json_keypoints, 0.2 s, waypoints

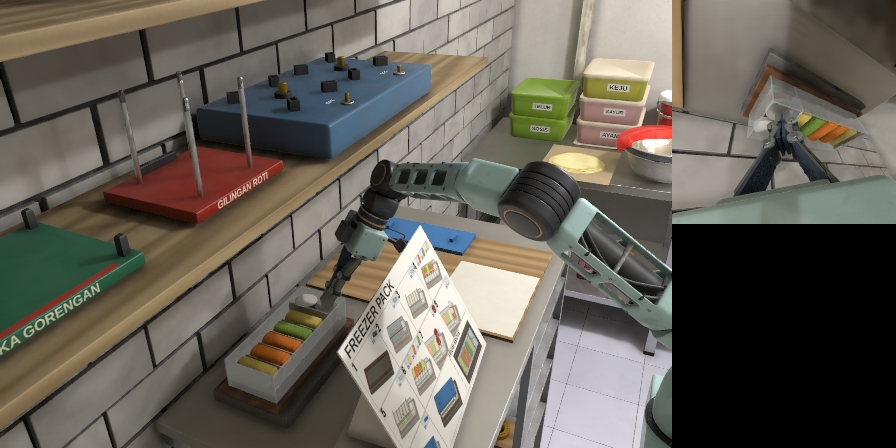R 711 -5 120, 36 35 -86, -71 71 -1, 0. Base. Camera 168 881 825, 45 -77 -46, -87 -48 -5
{"arm": {"points": [668.3, -47.0, 224.0, 718.5, -11.9, 120.3, 704.4, 2.2, 120.2]}, "base": [0.0, 0.0, 0.000]}

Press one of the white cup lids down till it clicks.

{"arm": {"points": [668.6, -47.0, 224.3, 718.8, -12.0, 120.6, 704.7, 2.2, 120.5]}}
